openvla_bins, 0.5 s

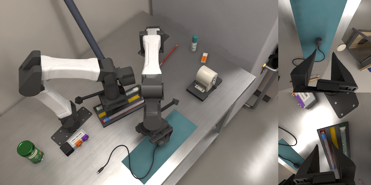R -140 81 1047, 6 61 79, -42 -70 57, 41. L 94 171 965, 8 83 55, 63 39 -68, 49. Camera 985, -8 -54 -84

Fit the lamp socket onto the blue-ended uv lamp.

129 134 140 128 128 127 142 126 139 141 134 130 130 167
